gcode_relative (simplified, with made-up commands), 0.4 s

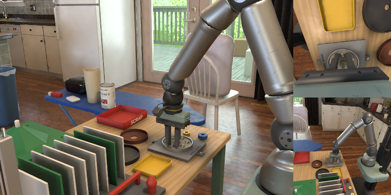R 425 -36 37, 0 0 -100, 100 -2 0, 24. Base. Camera -58 817 533, 54 -78 -32, -83 -56 -2

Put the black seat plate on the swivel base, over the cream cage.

G91 G1 X-0.1 Y-0.1 Z5.8 A0.0 B0.0 C0.0 S29.7
